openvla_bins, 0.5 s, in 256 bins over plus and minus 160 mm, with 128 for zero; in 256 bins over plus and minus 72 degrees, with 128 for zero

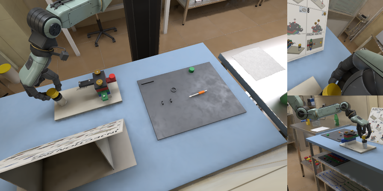R -371 -15 601, 4 53 84, -76 57 -32, 30, tips 20 30 148, 31 79 150, 8 79 149, -13 51 68. Base. Camera 600, -4 -53 -85

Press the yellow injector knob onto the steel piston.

129 130 131 128 128 128 33 127 128 128 128 128 128 128 128 128 128 128 127 128 128 128
